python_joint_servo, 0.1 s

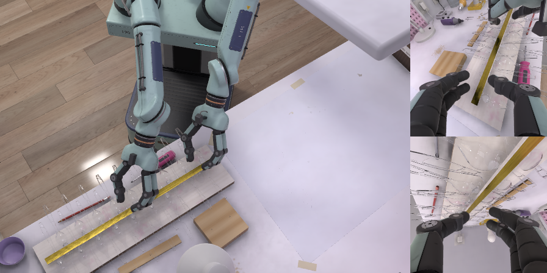R joints -41 69 -37 56 -29 34 -33, 899 33 96, 73 -11 -67, 32 93 20, 38, tips 0 -31 176, 15 31 178, -15 28 177. L joints -22 28 -24 113 20 -4 45, 727 209 96, 70 -10 -70, -32 -93 -19, 38, tips 0 31 177, 15 -29 178, -15 -30 178. Torso joints 481. Camera 1423 309 1510, -48 -6 -87, -18 98 3
right.servo_j([-0.716, 1.210, -0.652, 0.979, -0.505, 0.594, -0.571])
right.gripper.move(0.038)
right.move_thumb(0.000, -0.031, 0.176)
right.move_index(0.015, 0.031, 0.178)
right.move_middle(-0.015, 0.028, 0.177)
left.servo_j([-0.379, 0.485, -0.411, 1.975, 0.349, -0.077, 0.783])
left.gripper.move(0.038)
left.move_thumb(0.000, 0.031, 0.177)
left.move_index(0.015, -0.029, 0.178)
left.move_middle(-0.015, -0.030, 0.178)
torso.move(0.481)

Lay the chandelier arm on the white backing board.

right.servo_j([-0.751, 1.138, -0.654, 1.031, -0.518, 0.622, -0.597])
right.move_index(0.015, 0.029, 0.178)
right.move_middle(-0.015, 0.029, 0.178)
left.servo_j([-0.545, 0.428, -0.574, 1.985, 0.357, 0.015, 0.759])
left.move_middle(-0.015, -0.031, 0.178)
